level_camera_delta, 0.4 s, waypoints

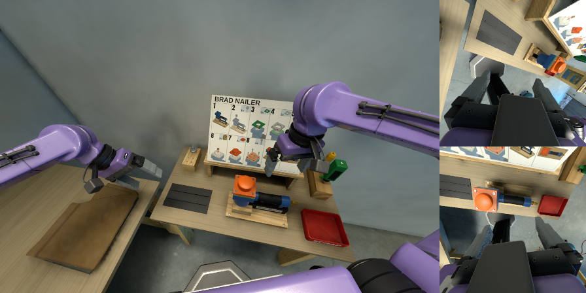R 193 358 251, 0 100 0, 99 0 14, 94. L -237 415 251, 49 87 7, 86 -50 12, 94. Base. Camera 1469, 0 72 69, 100 0 0

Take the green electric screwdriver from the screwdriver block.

R501499498500500500500 L501499499500500500500 B500500378
